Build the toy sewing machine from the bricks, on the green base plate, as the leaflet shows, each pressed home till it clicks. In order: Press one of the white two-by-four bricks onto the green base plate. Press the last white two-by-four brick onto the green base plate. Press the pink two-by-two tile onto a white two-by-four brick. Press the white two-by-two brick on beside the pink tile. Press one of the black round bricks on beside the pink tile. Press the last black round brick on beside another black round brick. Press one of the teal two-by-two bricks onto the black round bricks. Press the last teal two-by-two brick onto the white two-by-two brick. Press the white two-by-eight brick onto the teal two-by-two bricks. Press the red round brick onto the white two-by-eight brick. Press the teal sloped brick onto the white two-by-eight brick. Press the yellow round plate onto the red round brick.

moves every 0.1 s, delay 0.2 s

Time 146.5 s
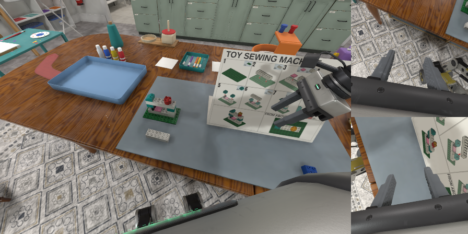C552 R579578307463592513532500595054e627518237 L379537258506586550599500489053e402505164 E486552

R544511473
R543513472500500500500e490503472
R542515472
R541517471
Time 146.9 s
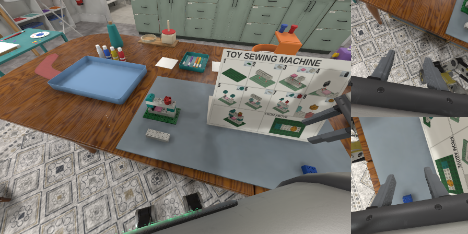C552 R599583296462592513533500595054e622514220 L379537258506586550599500489053e402505164 E486552

R540518470500500500500
R539518470
R538520470
R538521470
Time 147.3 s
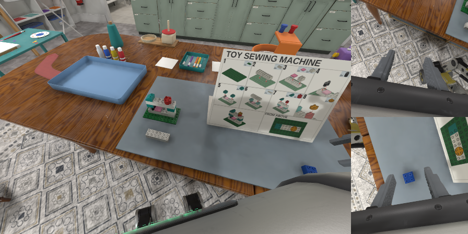C552 R617590282461591514533500594054e619516211 L379537258506586550599500489053e402505164 E486552

R537523471
R535525473e502517499
R526524480
R516520488
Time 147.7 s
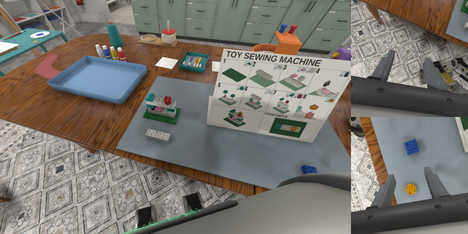C552 R633600269461591514533500594054e617519207 L379537258506586550599500489053e402505164 E486552

R508512495
hold
hold
R500500500
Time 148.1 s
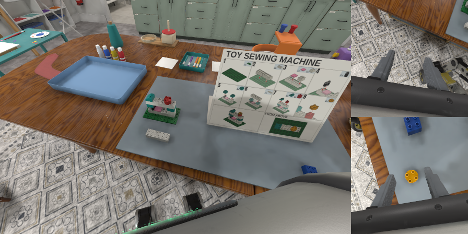C552 R640607265461591514533500595054e619525208 L379537258506586550599500489053e402505164 E486552

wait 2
R500512499
R500524499
R500525500
R500520500
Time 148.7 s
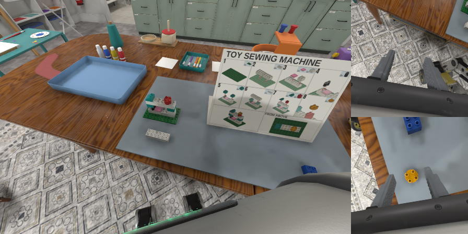C552 R640609264462591513533500594054e619526208 L379537258506586550599500489053e402505164 E486552

R500514500
R500509500
hold
R500502500
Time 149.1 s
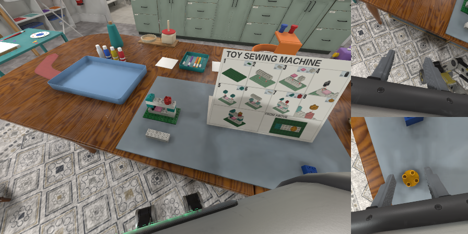C552 R640618264462591513533500595054e620530211 L379537258506586550599500489053e402505164 E486552

R500501500500500500460
R500501500500500500460
R500501500500500500460
hold
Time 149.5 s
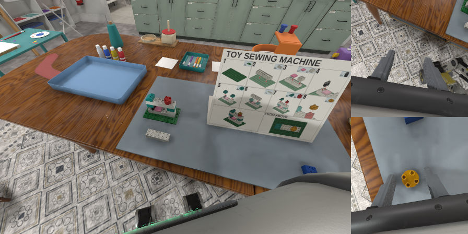C552 R640620264462591513533500595040e621531211 L379537258506586550599500489053e402505164 E486552

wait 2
R497487502
R493473505500501500500
R484465510e493482489
R473464516
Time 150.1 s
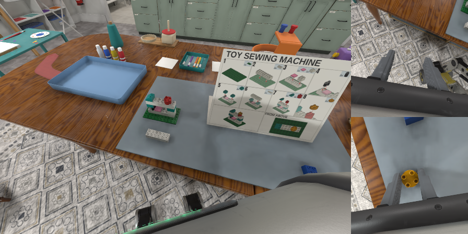C552 R639617265462591513533500595031e620529211 L379537258506586550599500489053e402505164 E486552

R466470521500501500500
R461476525500502501500
R458482527500502501500
R457486527
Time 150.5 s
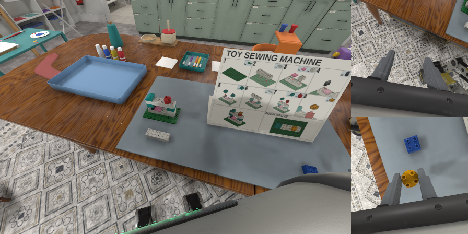C552 R629602271463592514534500594031e618520207 L379537258506586550599500489053e402505164 E486552

R457488527500501500500e505495510
R457489527500502500500
R456490527
R455491526500502500500
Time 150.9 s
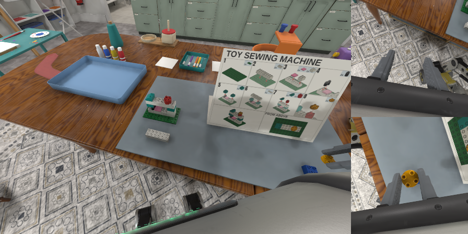C552 R610595283463592514536500593031e619516210 L379537258506586550599500489053e402505164 E486552

R455491525500502500500
R455492524501502501500e510504529
R454492524501503501500e511508532
R454492524500503500500e511510539
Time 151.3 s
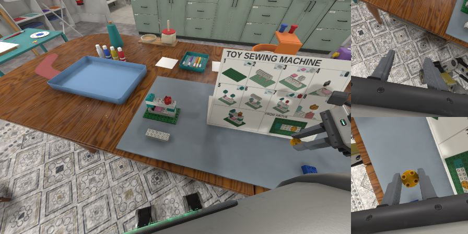C552 R590591295464592515539500592031e623514221 L379537258506586550599500489053e402505164 E486552

R454493524500502500500
R454493523500502500500
R454493522500503500500
R453494523500503501500
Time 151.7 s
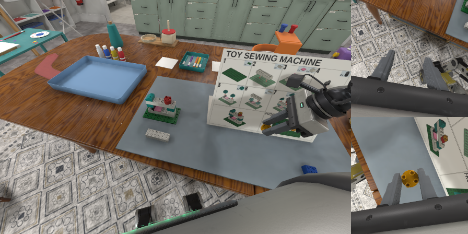C552 R570588306464592516542500591031e628519238 L379537258506586550599500489053e402505164 E486552

R453495523500502501500
R454496523501502500500
R453496524501502500500
R453496524500502500500e471521557
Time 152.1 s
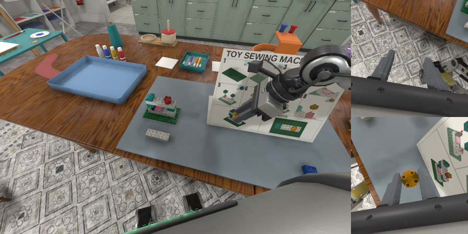C552 R549585316464592517545501590031e626529264 L379537258506586550599500489053e402505164 E486552

R453496524500502501500e466516552
R453497524501502501500e462513547
R454498523e460510542
R454499524501501500500
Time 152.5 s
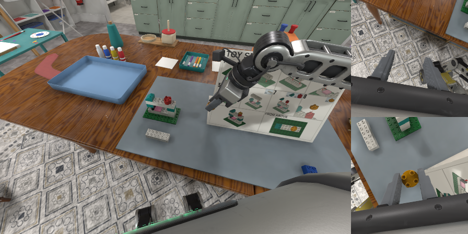C552 R528584326465592518547500588031e614538289 L379537258506586550599500489053e402505164 E486552

R454501524500501500500
R454503523500501501500
R459509521501501501500
R466514518501501501500
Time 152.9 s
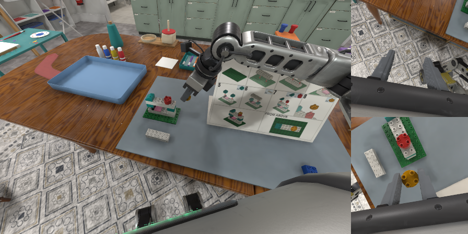C552 R507583337465592519549500587031e595542306 L379537258506586550599500489053e402505164 E486552

R478516512
R490514506
R498509502
R500504500
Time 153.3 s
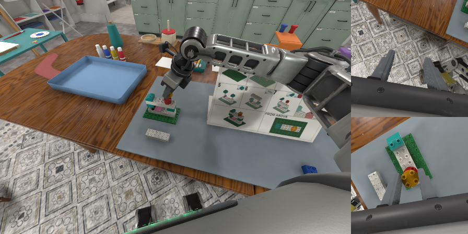C552 R492588345465591520550500587031e580546313 L379537258506586550599500489053e402505164 E486552

hold
hold
hold
R500502500
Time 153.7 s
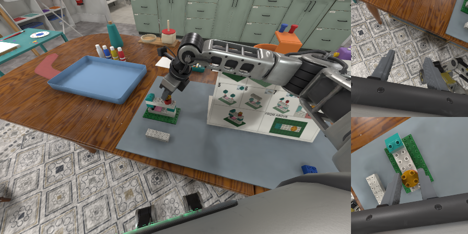C552 R491591345465591520550500587031e580547313 L379537258506586550599500489053e402505164 E486552

R500504500
R500504500
R500504500
R500506500
R500508500
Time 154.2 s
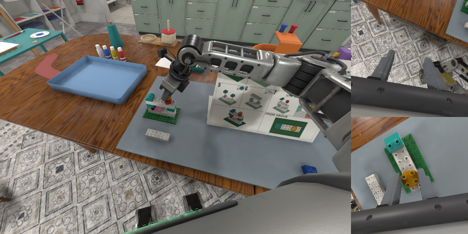C552 R491592345465591520550500587031e580547313 L379537258506586550599500489053e402505164 E486552

R501509500
R501511500
R501510500
R501509500
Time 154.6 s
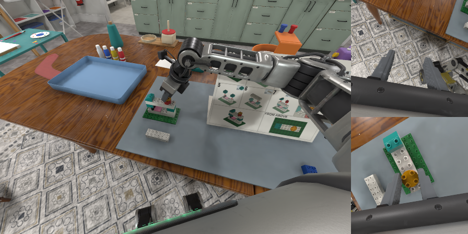C552 R491594346464591521550500587031e580548313 L379537258506586550599500489053e402505165 E486552

R501505500
R501501500
R501500500
hold
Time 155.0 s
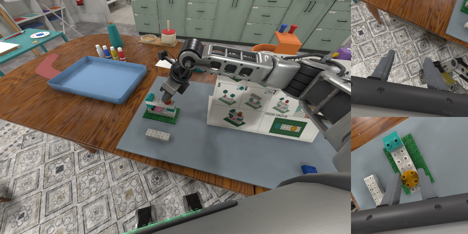C552 R491594346464591521550500587031e580548313 L379537258506586550599500489053e402505165 E486552

hold
hold
R500500500500500500514
hold
hold
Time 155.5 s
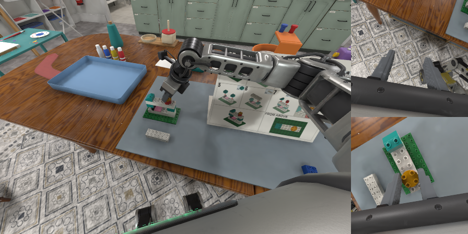C552 R492594345464591520550500587031e580548313 L379537258506586550599500489053e402505164 E486552

hold
R500493500
R500482500
R502471496
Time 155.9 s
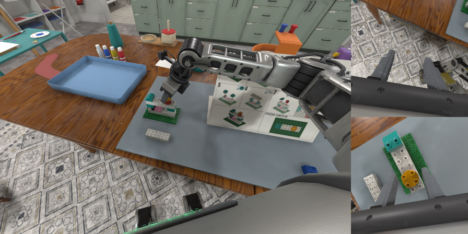C552 R492593345465591520550500587045e580548313 L379537258506586550599500489053e402505164 E486552

R506464489
R512468480500500500525
R519483469
R523493463500500501500
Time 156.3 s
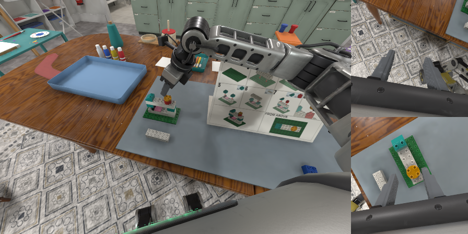C552 R493580342464591521550500587046e581543313 L379537258506586550599500489053e402505164 E486552

R524497461e528495485
R521498465
R516498473500500500500
R510499483
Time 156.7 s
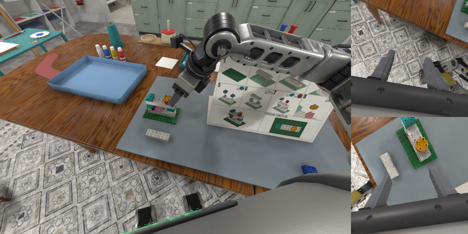C552 R503577326464591521550500587070e592541308 L379537258506586550599500489053e402505164 E486552

R504500493
hold
hold
hold
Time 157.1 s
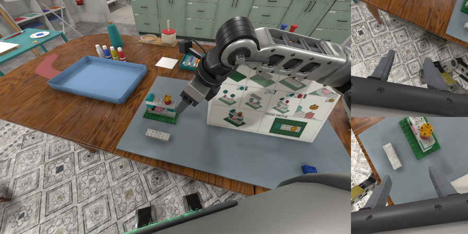C552 R507576320463591522550500586070e598540305 L379537258506586550599500489053e402505164 E486552

hold
hold
hold
hold
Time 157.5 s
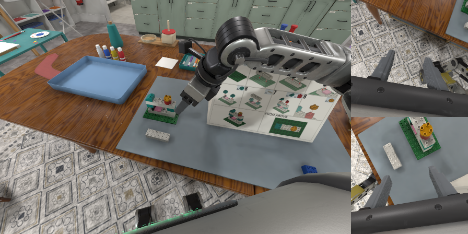C552 R507576320464591521550500587070e598540305 L379537258506586550599500489053e402505164 E486552

hold
hold
hold
hold
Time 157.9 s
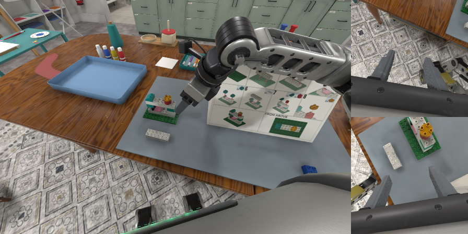C552 R507576320464591521550500587070e598540305 L379537258506586550599500489053e402505164 E486552

done
